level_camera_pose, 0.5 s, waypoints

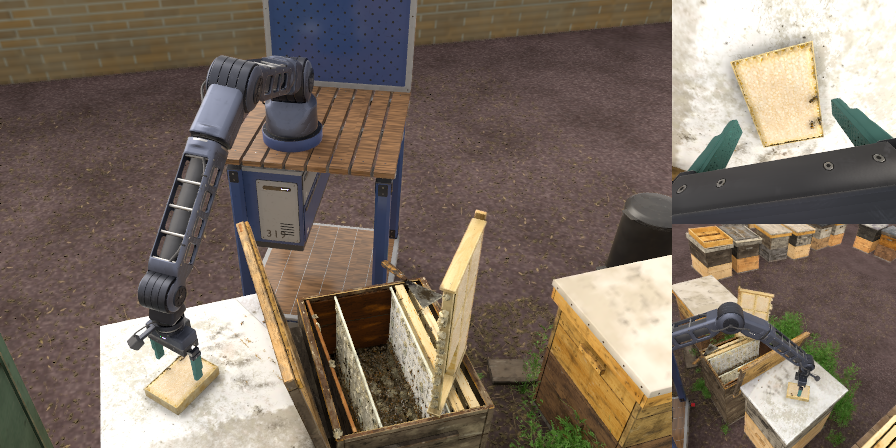R -371 1107 962, 0 100 -1, -85 0 53, 110. Camera 1499, 0 59 81, 100 0 0
R407777490500600499415500553110

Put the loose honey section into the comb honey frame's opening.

R407778490500600500415500553110
